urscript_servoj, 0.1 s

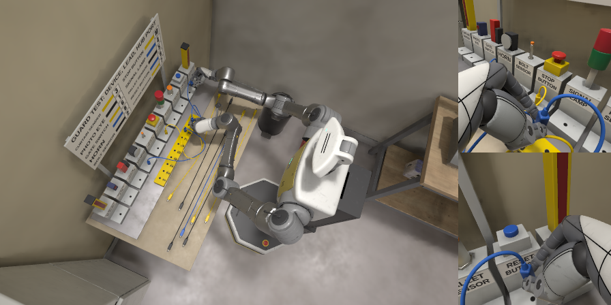R joints 22 30 -10 85 21 -47 69, 765 -372 152, 43 51 -75, 79 -62 3, 2, tips 16 37 134, 18 61 135, 7 49 68, -11 47 60. L joints 45 -5 -68 73 -17 -95 146, 656 -150 168, 59 -32 -74, -53 -85 -6, 2, tips 16 -38 134, 17 -62 136, 7 -49 68, -11 -47 60. Torso joints 871. Base. Camera 341 439 1580, 4 -34 -94, -91 -40 10
servoj([0.3778, 0.5210, -0.1819, 1.4910, 0.3702, -0.8290, 1.2026]) # right
rq_move(250) # right
set_thumb([0.016, 0.037, 0.134]) # right
set_index([0.018, 0.061, 0.135]) # right
set_middle([0.007, 0.049, 0.068]) # right
set_ring([-0.011, 0.047, 0.060]) # right
servoj([0.7906, -0.0836, -1.1829, 1.2732, -0.2898, -1.6557, 2.5527]) # left
rq_move(251) # left
set_thumb([0.016, -0.038, 0.134]) # left
set_index([0.017, -0.062, 0.136]) # left
set_middle([0.007, -0.049, 0.068]) # left
set_ring([-0.011, -0.047, 0.060]) # left
set_torso([0.871])
set_base([0.000, 0.000, 0.0000])

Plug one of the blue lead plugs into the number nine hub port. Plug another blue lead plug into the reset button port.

servoj([0.3871, 0.4661, -0.1740, 1.3571, 0.3558, -0.6932, 1.1966]) # right
rq_move(255) # right
set_thumb([0.020, 0.069, 0.120]) # right
set_index([0.023, 0.030, 0.118]) # right
set_middle([0.007, 0.048, 0.067]) # right
set_ring([-0.011, 0.046, 0.060]) # right
servoj([0.8890, -0.0940, -1.3396, 1.0833, -0.1450, -1.5256, 2.7932]) # left
rq_move(255) # left
set_thumb([0.019, -0.071, 0.119]) # left
set_index([0.024, -0.029, 0.119]) # left
